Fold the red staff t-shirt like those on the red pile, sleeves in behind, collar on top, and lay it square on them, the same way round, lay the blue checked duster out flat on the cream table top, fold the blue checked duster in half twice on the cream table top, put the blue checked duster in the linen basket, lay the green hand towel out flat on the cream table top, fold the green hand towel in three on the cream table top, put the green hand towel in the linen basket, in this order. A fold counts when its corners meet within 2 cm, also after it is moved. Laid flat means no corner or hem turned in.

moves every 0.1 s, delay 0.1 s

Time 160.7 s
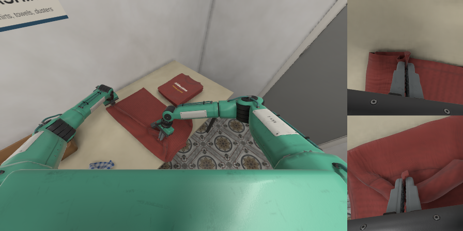C555 R480679330468590469430500572005e584596329 L379683409474593527571500570003e385606304 E500555

R493466490495500505500
R492468489495500505500
R489470485494500506500
R486472481493500508500e501500500
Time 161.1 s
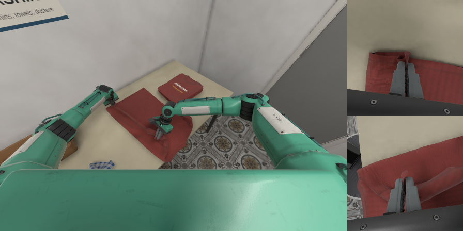C555 R477665326462585463430500572005e586593329 L379683409474593527571500570003e385606305 E500555

R485475477492500508500e500505498
R484476476492500508500e499508497
R483480475493500507500
R482483475495500506500
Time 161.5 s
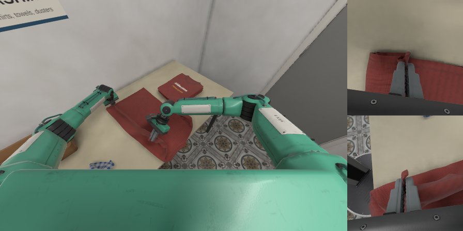C555 R470654318453576454430500572005e587595329 L379683409474593527571500570003e385606305 E500555

R482489475
R483494477
R486497481
R490498486
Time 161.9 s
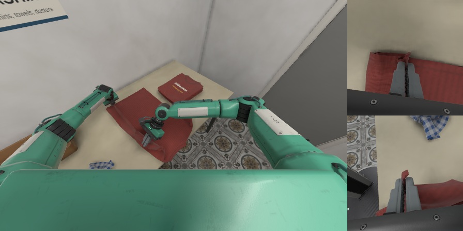C555 R462649308449571451430500572005e582597329 L379683409474593527571500570003e385605305 E500555

R496498492
hold
hold
hold
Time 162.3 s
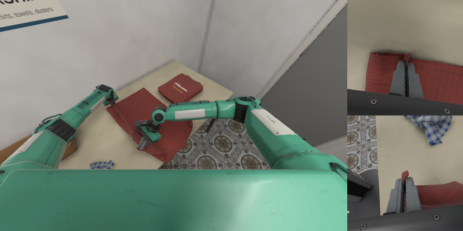C555 R459648304449571451430500572005e580597329 L379683409474593527571500570003e385605305 E500555

R496501494e494500501
R491503489e489501501
R486504485e485504500
R484506482e482506499
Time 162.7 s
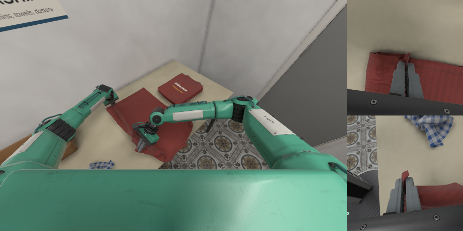C555 R456649301449571451430500572005e578597329 L379683409474593527571500570003e385606305 E500555

R482507480e480507498
R482508480e480508497
R483511482e481509496
R485514483e482510495
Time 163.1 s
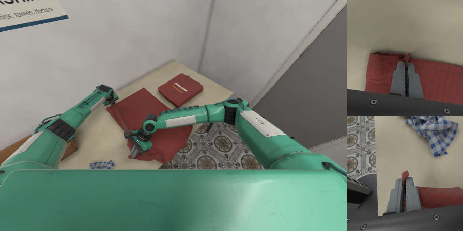C555 R448653293449571451430500572005e569600329 L379683409474593527571500570003e385605305 E500555

R486514484e483510494
R488513486e485510494
R491511488e488508495
R493508491
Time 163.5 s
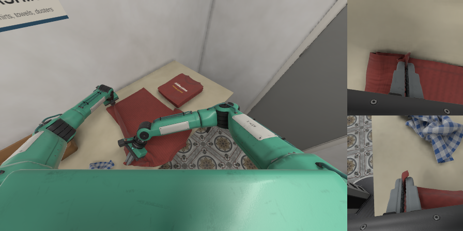C555 R442660287450571451430500572005e562604326 L379683409474593527571500570003e385605305 E500555

R496503495
hold
hold
R507498504
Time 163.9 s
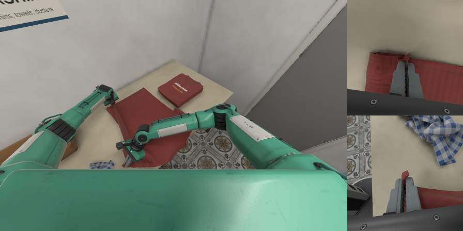C555 R440661286449571451430500572005e560606325 L379683409474593527571500570003e385606305 E500555

R512498510
R517497516
R520497520
R523498523
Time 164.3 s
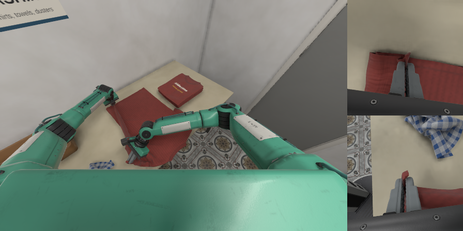C555 R446661291449571451430500572005e564605326 L379683409474593527571500570003e385606305 E500555

R523499523
R521500522
R521504521e517498500
R521507521e516499499
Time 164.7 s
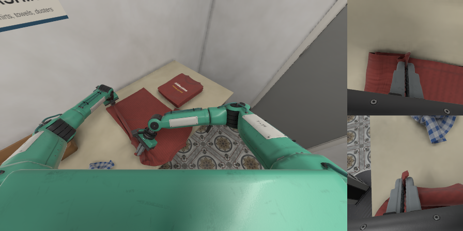C555 R455661302449571451430500572005e573604326 L379683409474593527571500570003e385605305 E500555

R522508521e515501497
R522508521e513502497
R521509521e513502497
R520510521e511503496
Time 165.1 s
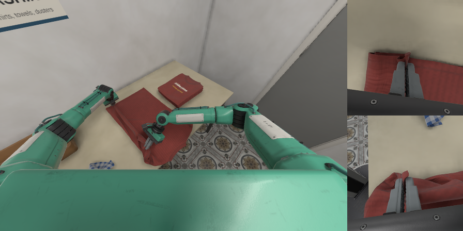C555 R463665311449571451430500572005e581604325 L379683409474593527571500570003e385605305 E500555

R521511521e510503496
R520512520e509504496
R520513520500500500500e507505496
R519512519e506504497
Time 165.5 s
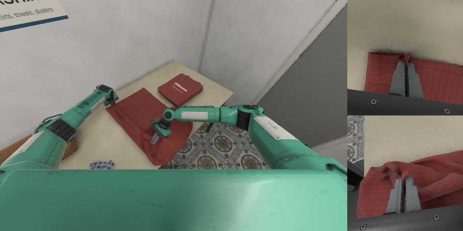C555 R472670321449571451430500572005e586605324 L379683409474593527571500570003e385605305 E500555

R517511516e504503497
R514508513e502502498
R510505509
R506503505
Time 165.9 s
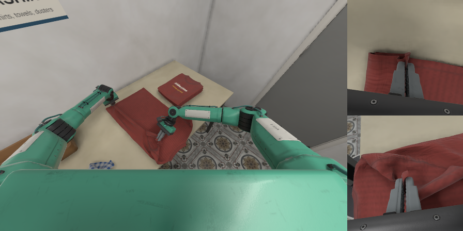C555 R478675328449571451430500572005e589606322 L379683409474593527571500570003e385606305 E500555

hold
hold
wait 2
R503502502 L501499499
R506506506 L502501500
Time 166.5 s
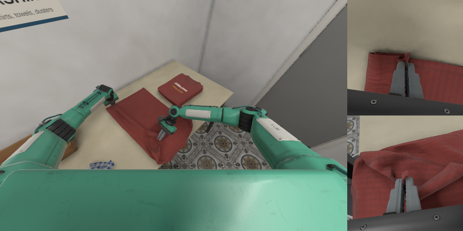C555 R479675329449571451430500572005e589606322 L379683409474593527571500570003e385606305 E500555

R509510510 L503502500
R510512511 L503502501
R509511509 L502502500
R507508506
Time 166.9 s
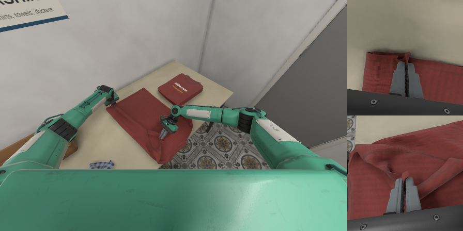C555 R482680333449571451430500572005e589608321 L379685410474593527571500570003e387606305 E500555

R504503503 L501499499
L501499499
hold
hold
